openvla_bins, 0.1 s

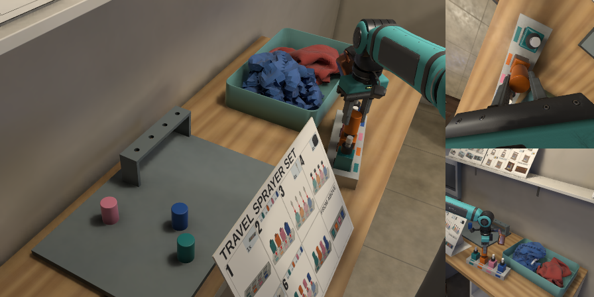R 337 -78 1204, -5 77 63, -96 15 -26, 35. Base. Camera 824, 5 -77 -63

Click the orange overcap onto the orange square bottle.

128 129 129 128 128 128 58 128 128 128
